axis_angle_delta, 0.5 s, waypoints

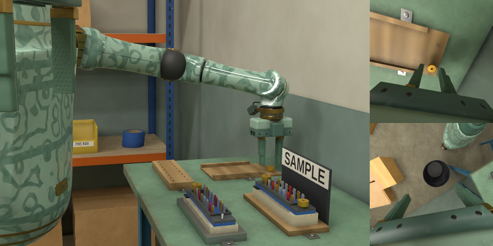R 340 -482 337, 0 0 -100, 0 100 0, 110. L 587 435 38, 1 -1 -100, 91 41 1, 38. Base. Camera 528 -878 384, -14 97 -18, 99 14 1

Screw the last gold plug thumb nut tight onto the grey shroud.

right position: 0.0 0.0 0.0
left position: 0.3 -0.1 -1.2; rotation: 0.15 -0.12 -0.98 0.1
base: 0.0 0.0 0.0
